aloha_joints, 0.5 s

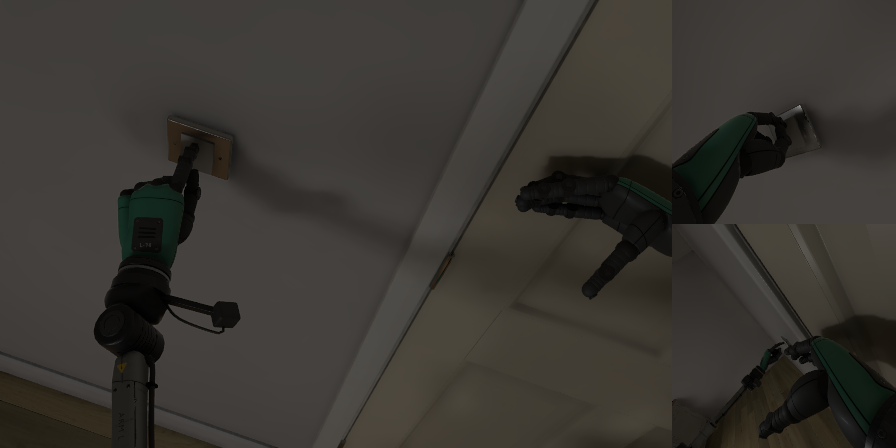R joints 48 28 -27 118 -106 59 -108, 427 52 1318, -23 93 -28, 97 25 3, 96, tips 15 -12 123, 21 106 124, 4 106 125, -13 107 122, -28 104 102. L joints 40 63 -41 75 8 14 73, 656 409 1116, 75 -32 -57, -61 0 -79, 0, tips 33 -78 95, 29 -105 123, 5 -40 64, -10 -38 59, -22 -37 55. Torso joints 363. Camera 86 465 1915, 52 -25 -82, -19 -97 17
[0.693, 1.105, -0.724, 1.303, 0.142, 0.237, 1.269, 0.00, 0.033, -0.078, 0.095, 0.029, -0.105, 0.123, 0.005, -0.040, 0.064, -0.010, -0.038, 0.059, -0.022, -0.037, 0.055, 0.837, 0.483, -0.477, 2.065, -1.848, 1.023, -1.891, 1.00, 0.015, -0.012, 0.123, 0.021, 0.106, 0.124, 0.004, 0.106, 0.125, -0.013, 0.107, 0.122, -0.028, 0.104, 0.102, 0.363]

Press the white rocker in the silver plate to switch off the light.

[0.623, 1.162, -0.685, 1.367, 0.170, 0.223, 1.265, 0.00, 0.033, -0.078, 0.095, 0.029, -0.114, 0.120, 0.005, -0.041, 0.064, -0.010, -0.037, 0.059, -0.022, -0.037, 0.055, 0.837, 0.483, -0.478, 2.066, -1.847, 1.023, -1.890, 1.00, 0.015, -0.012, 0.123, 0.021, 0.106, 0.124, 0.004, 0.106, 0.125, -0.013, 0.107, 0.122, -0.028, 0.104, 0.102, 0.363]
